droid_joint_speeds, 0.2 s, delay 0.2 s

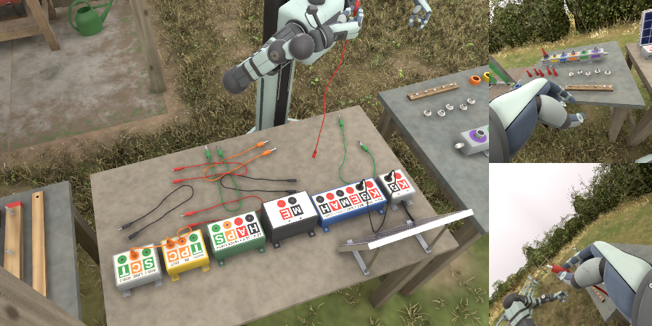R joints 146 88 84 106 18 -53 37, 336 -255 616, -29 95 14, 96 30 1, 2, tips 14 29 104, 14 48 106, 6 38 52, -9 36 47. L joints 169 20 -67 127 -56 -24 -23, 346 374 252, 6 -54 -84, -99 -12 0, 14, tips 13 -20 104, 13 -58 105, 6 -37 62, -9 -34 55. Torso joints 714. Base. Camera 761 -1199 1238, -39 43 -81, 74 67 0

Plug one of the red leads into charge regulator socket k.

[0.05, -0.13, -0.08, -0.14, 1.00, -0.33, -1.35, 1.00, 0.001, 0.017, -0.013, 0.004, -0.016, -0.016, 0.000, 0.000, 0.000, 0.000, 0.000, 0.000, 0.00, 0.00, 0.00, 0.01, 0.00, 0.00, 0.00, 0.83, 0.000, 0.000, 0.000, 0.000, 0.000, 0.000, 0.000, 0.000, 0.000, 0.000, 0.000, 0.000, 0.000, 0.000, 0.000, 0.00]
